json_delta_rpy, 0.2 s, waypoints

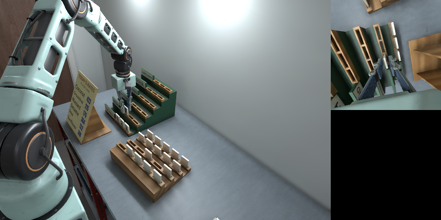R 453 372 932, 0 0 -100, -100 -1 0, 22. Base. Camera 84 -370 1511, 52 62 -58, 78 -62 5

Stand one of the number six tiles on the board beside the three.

{"arm": {"position": {"x": 0.6, "y": -7.0, "z": 31.8}, "rotation": {"roll": -0.1, "pitch": 0.0, "yaw": 0.1}}, "base": {"forward": -0.2, "left": 0.1, "turn_left": 0.0}}
